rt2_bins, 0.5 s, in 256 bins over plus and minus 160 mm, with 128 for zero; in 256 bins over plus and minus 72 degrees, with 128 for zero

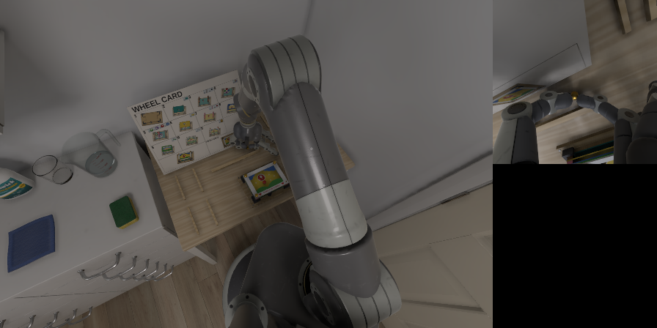R 502 358 10, 0 0 -100, 29 -96 0, 6, tips 0 -16 158, 30 123 158, 0 13 160, -30 123 158. Base. Head 20 62. Camera 0 179 860, 44 16 -88, 35 -94 0

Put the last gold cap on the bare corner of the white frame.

0 126 124 154 128 128 128 252 128 128 128 128 125 130 128 127 129 128 125 130 128 128 128 128 128
